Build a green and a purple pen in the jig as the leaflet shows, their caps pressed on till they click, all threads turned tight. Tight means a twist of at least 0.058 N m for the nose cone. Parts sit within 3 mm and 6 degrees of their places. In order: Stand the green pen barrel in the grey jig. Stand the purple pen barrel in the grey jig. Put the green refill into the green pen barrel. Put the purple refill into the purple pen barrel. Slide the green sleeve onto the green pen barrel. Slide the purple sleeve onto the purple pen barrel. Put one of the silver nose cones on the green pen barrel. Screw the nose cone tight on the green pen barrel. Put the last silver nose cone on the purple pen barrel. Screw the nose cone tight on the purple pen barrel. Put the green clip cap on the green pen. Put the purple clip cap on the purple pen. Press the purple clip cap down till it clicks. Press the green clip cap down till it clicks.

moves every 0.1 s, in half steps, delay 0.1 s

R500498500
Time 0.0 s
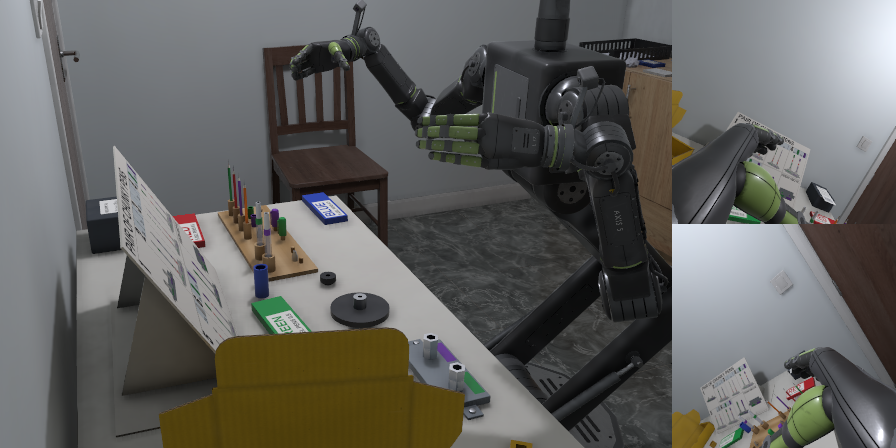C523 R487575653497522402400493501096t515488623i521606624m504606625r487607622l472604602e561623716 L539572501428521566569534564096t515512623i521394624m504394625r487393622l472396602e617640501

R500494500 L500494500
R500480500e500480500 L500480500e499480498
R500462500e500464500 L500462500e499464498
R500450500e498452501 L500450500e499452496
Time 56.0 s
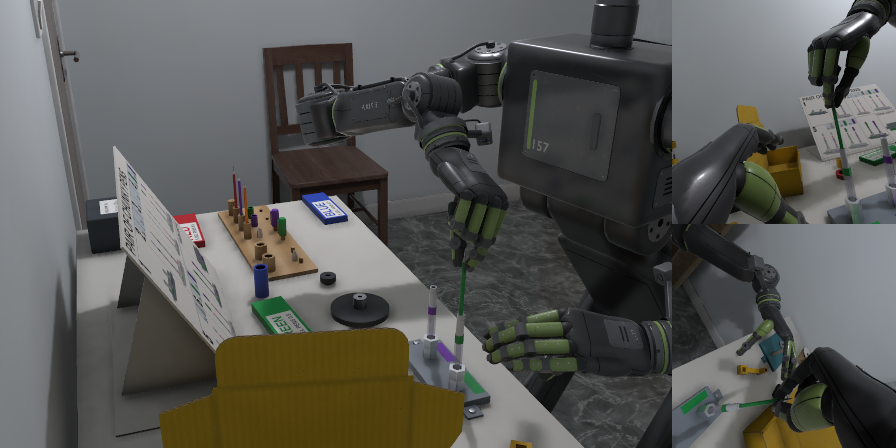C523 R538603448479593469563489423000t515539624i516555626m507544570r490540562l480538557e493580543 L553622427428562532570565531096t515512623i521394624m504394625r487393622l472396602e652639465

R501570504
R501552502
R501534502
R501516502
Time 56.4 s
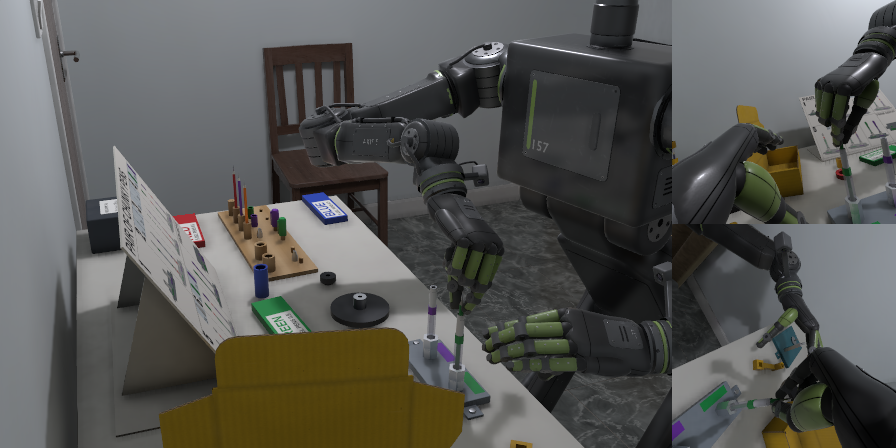C523 R538616448479593469563488423000t515539624i516555626m507544570r490540562l480538557e494587545 L553622427428562532570565531096t515512623i521394624m504394625r487393622l472396602e652639465

hold
hold
hold
R499502503t501503499i500497499
R499498503t501500500i500499500
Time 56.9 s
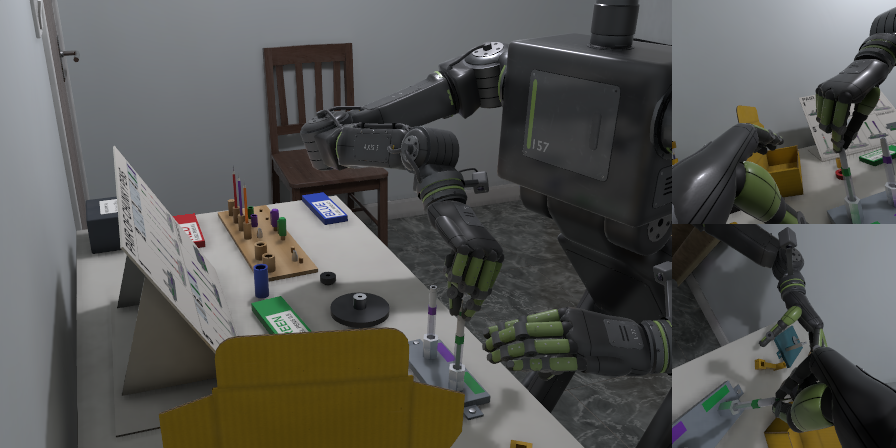C523 R538617448479592468563488423000t514539624i516556626m507544570r490540562l480538557e494588545 L553622427428562532570565531096t515512623i521394624m504394625r487393622l472396602e652639465

Rt500498500i500502500
Rt500496500i500504500
Rt500493500i499507499m500500501r500500501l500500501
Rt501493500m500500502r500500502
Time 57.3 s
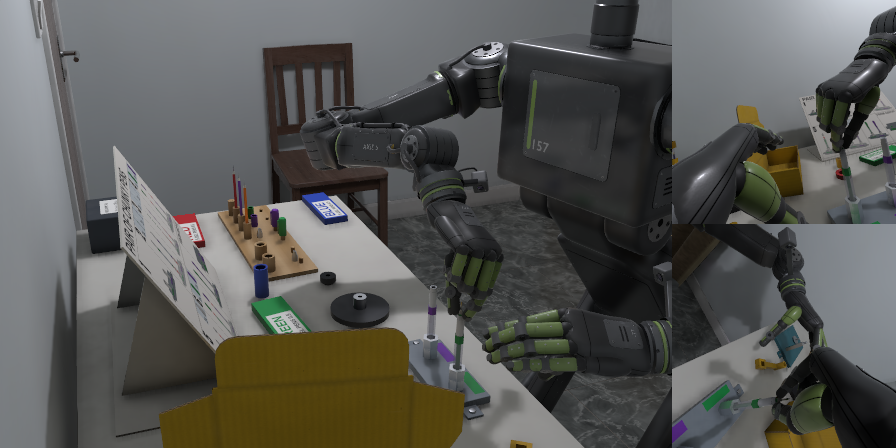C523 R538617448479593469563489423002t514535624i516560626m507544571r490540563l480538557e494587545 L553622427428562532570565531096t515512623i521394624m504394625r487393622l472396602e652639465

Rt501497500i499503499
Rm500500502r500500502l500500501
Ri500499500
Rm500500502l500501501
Rr500501501
Rl500501501
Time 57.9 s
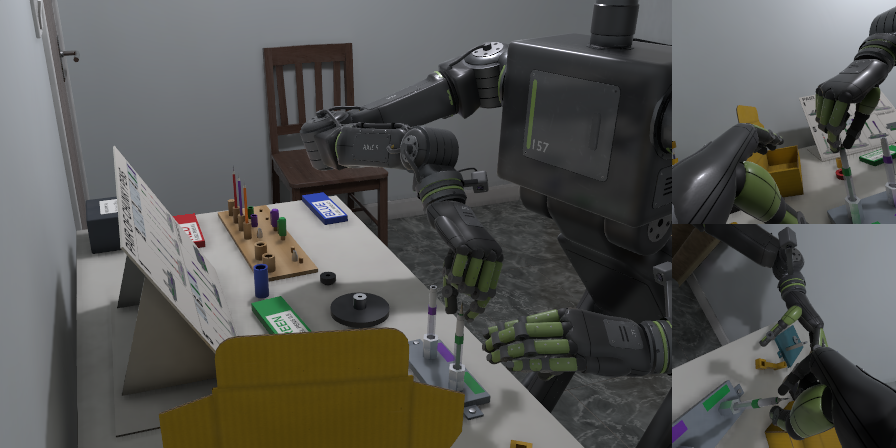C523 R538617448479593469563489423006t515532624i515562625m507544574r490540566l479539559e494587545 L553622427428562532570565531096t515512623i521394624m504394625r487393622l472396602e652639465

hold
hold
R500470504
R496444508
R486428525500504500500
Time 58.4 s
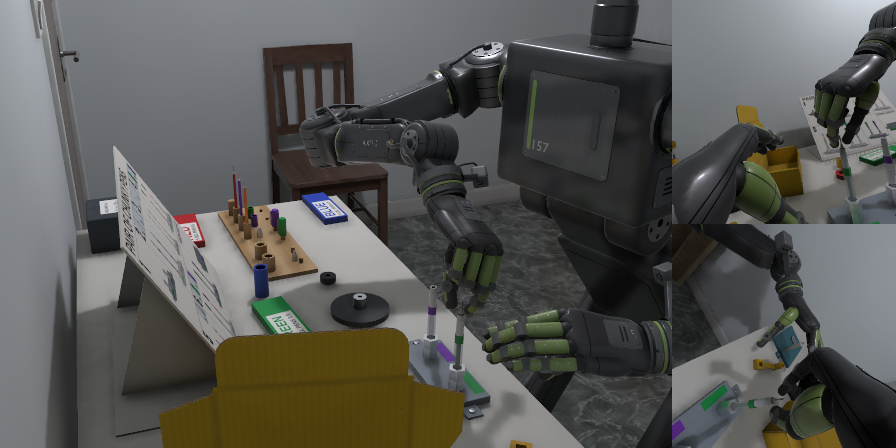C523 R538611449479593469563488423006t515532624i515562625m507544575r490541566l479539560e493584544 L553622427428562532570565531096t515512623i521394624m504394625r487393622l472396602e652639465

R471434547502510499500
R454454572502516499500
R443478589500520500500
R437494596503522501500e492488610
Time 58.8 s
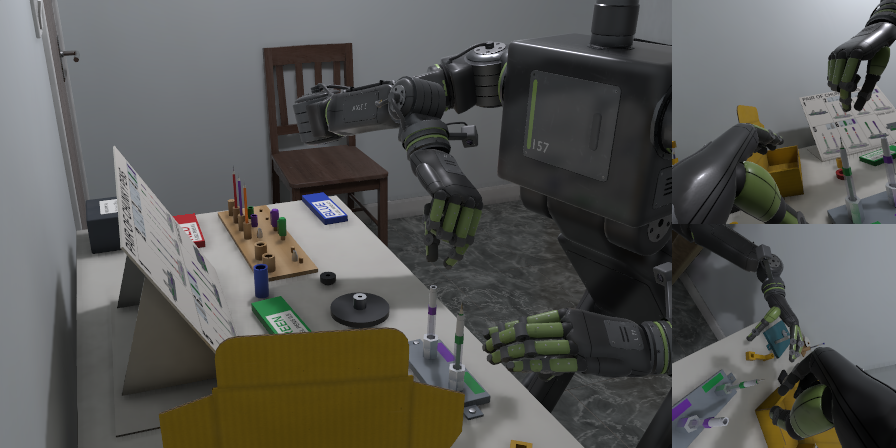C523 R529601462476593472554489417006t515532624i515562625m507544575r490541566l479539560e490579558 L553622427428562532570565531096t515512623i521394624m504394625r487393622l472396602e652639465

R437496596503524501500e499484613
R439496595503526501500
R439498595503528501500
R439496593504528500500
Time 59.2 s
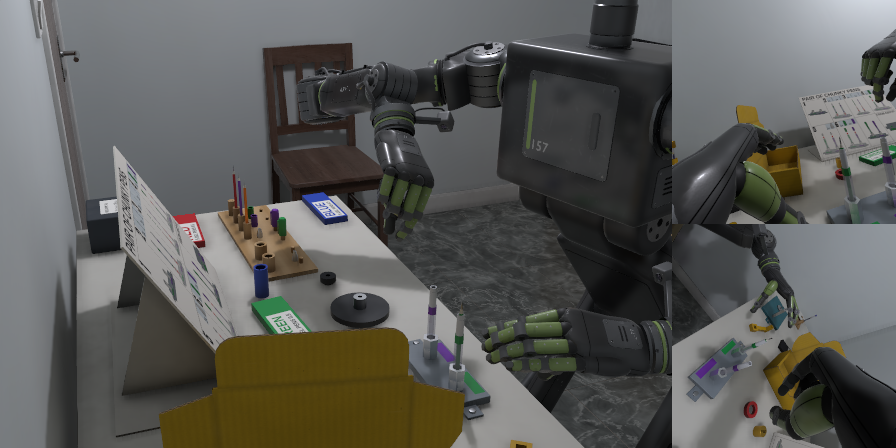C523 R515601483470593478537490408006t515532624i515562625m507544575r490541566l479539560e491576583 L553621427428562532570565531096t515512623i521394624m504394625r487393622l472396602e652639465

R439496593504530499500
R437496594504530499500
R438496591503530501500
R438498591504532500500
